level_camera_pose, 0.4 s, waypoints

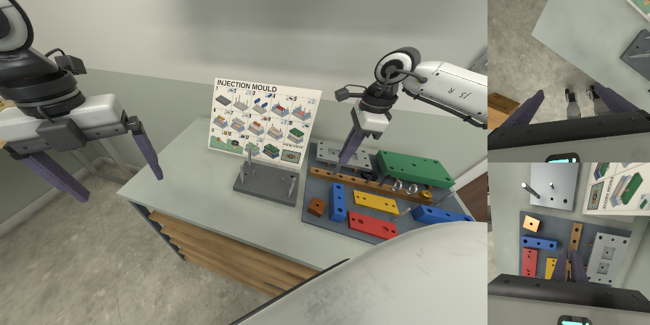R 321 354 383, 0 100 0, 31 0 95, 11. L -250 265 209, 0 100 0, 92 0 40, 128. Base. Camera 489, 0 70 71, 100 0 0
R580588346500600500531500595011 L437566302500600500592500540128 B500500500

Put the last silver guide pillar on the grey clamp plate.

R557590348500600500531500595000
